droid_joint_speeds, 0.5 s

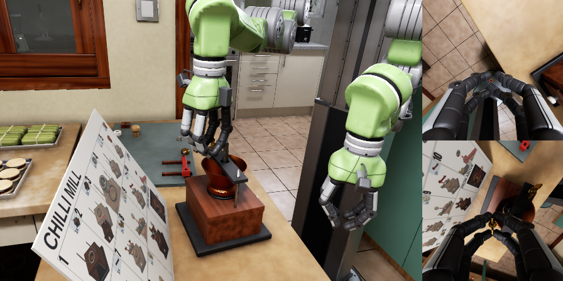R joints -30 61 28 15 132 131 -27, 619 115 221, -1 -1 -100, -99 -16 1, 0, tips 18 -7 147, 18 8 147, -18 7 146, -18 -8 146. L joints 20 -26 81 60 113 156 -142, 436 329 116, 0 0 -100, 59 -81 0, 4, tips 18 10 147, 18 -10 147, -18 -10 147, -18 10 147. Torso joints 739. Base. Camera 935 569 490, -53 -74 -42, -82 57 5

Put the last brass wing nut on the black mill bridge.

[-0.15, 0.02, -0.11, 0.07, 0.02, -0.03, 0.17, 1.00, 0.000, 0.000, 0.000, 0.000, 0.000, -0.002, 0.000, 0.000, 0.000, 0.000, 0.000, 0.000, -0.01, 0.00, 0.00, 0.00, 0.00, 0.00, 0.00, 0.97, 0.000, 0.000, 0.000, 0.000, 0.000, 0.000, 0.000, 0.000, 0.000, 0.000, 0.000, 0.000, 0.000, 0.000, 0.000, 0.000]
